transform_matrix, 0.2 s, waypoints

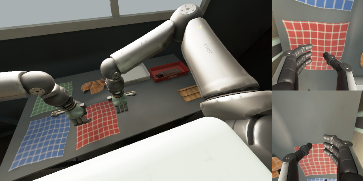R 397 -14 920, 0 0 -100, -100 1 0, 29, tips 0 -24 145, 23 23 147, 0 23 146, -23 23 146. L 398 208 919, 1 -1 -100, 100 0 1, 30, tips 0 25 145, 23 -23 147, 0 -23 147, -23 -23 147. Base. Head -18 54. Camera 124 -21 1446, 56 -18 -81, -31 -95 0
right matrix: -0.006 -1.000 0.004 0.397 -1.000 0.006 0.003 -0.014 -0.003 -0.004 -1.000 0.920; gripper: 0.029; thumb: 0.000 -0.024 0.145; index: 0.023 0.023 0.147; middle: 0.000 0.023 0.146; ring: -0.023 0.023 0.146
left matrix: 0.004 1.000 0.007 0.398 1.000 -0.004 -0.005 0.208 -0.005 0.007 -1.000 0.919; gripper: 0.030; thumb: 0.000 0.025 0.145; index: 0.023 -0.023 0.147; middle: 0.000 -0.023 0.147; ring: -0.023 -0.023 0.147
base: 0.000 0.000 0.000
head: -0.315 0.941

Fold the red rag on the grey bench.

right matrix: -0.005 -1.000 0.004 0.397 -1.000 0.005 0.002 -0.013 -0.002 -0.004 -1.000 0.920; gripper: 0.030; thumb: 0.000 -0.025 0.145; index: 0.023 0.023 0.146
left matrix: 0.004 1.000 0.007 0.398 1.000 -0.004 -0.006 0.210 -0.006 0.007 -1.000 0.918
base: -0.003 0.036 0.016
